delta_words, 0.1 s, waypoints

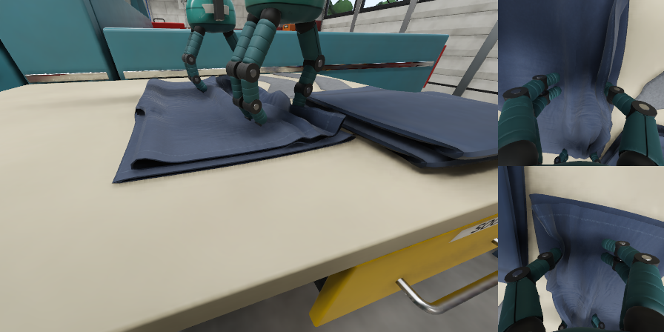R 40 67 243, 1 100 1, -83 1 -56, 60, tips 0 -39 145, 12 38 146, -12 38 146. L -67 67 424, 1 100 1, 88 -1 48, 60, tips 0 39 146, 12 -38 147, -12 -38 147. Base. Head 23 34. Camera 905, 0 56 83, 100 0 0

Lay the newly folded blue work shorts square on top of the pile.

R left 1 up 18 open 1t500499500i500499500m500499500 L up 18 tipaway 0 open 1t500500500i500500500m500500500 B500500500 E499500
